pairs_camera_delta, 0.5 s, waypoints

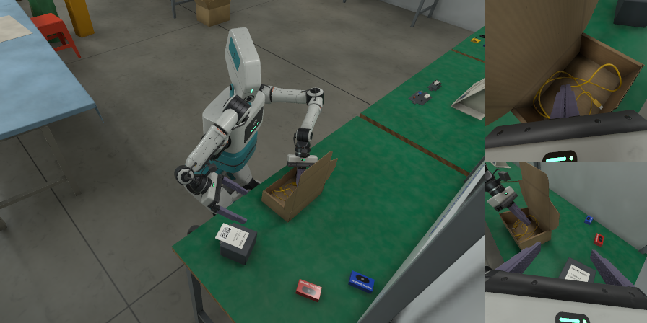R 3 167 1213, 80 47 38, -5 67 -74, 128. L 262 136 1474, -4 98 21, -100 -3 -3, 1. Base. Camera 2004, 4 -70 -71

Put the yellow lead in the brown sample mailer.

R: position x=+0 y=+0 z=+0 | L: position x=+9 y=+3 z=+15 rotation rx=+2.4 ry=-0.6 rz=-0.5 grip=-1 | base forward=+0 left=+0 turn_left=+0.0
